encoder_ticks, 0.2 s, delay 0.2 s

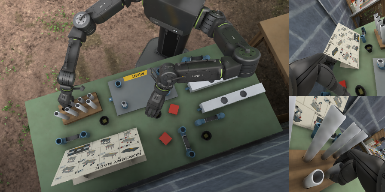R joints 78 35 -82 54 67 -50 23, 717 -291 74, 0 0 -100, 100 1 0, 18, tips 13 23 104, 18 54 105, 3 53 106, -10 48 102, -24 50 92. L joints 128 38 -114 105 84 -67 68, 554 131 293, 0 0 -100, -100 0 0, 81, tips 13 10 103, 18 -89 104, 3 -90 105, -11 -90 102, -24 -88 86. Torso joints 637. Base. Camera 743 190 1215, -22 -12 -97, -46 89 0
2931,2451,1118,2658,2816,1483,2308,18,13,23,104,18,54,105,3,53,106,-10,48,102,-24,50,92,3503,2484,752,3240,3007,1282,2817,81,13,10,103,18,-89,104,3,-90,105,-11,-90,102,-24,-88,86,637,0,0,2048

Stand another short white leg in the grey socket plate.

2969,2579,1134,2886,2796,1391,2383,3,14,40,99,18,46,102,4,47,104,-10,47,102,-24,49,92,3504,2484,753,3242,3007,1281,2817,81,13,10,103,18,-89,104,3,-90,105,-11,-90,102,-24,-88,86,637,0,0,2048
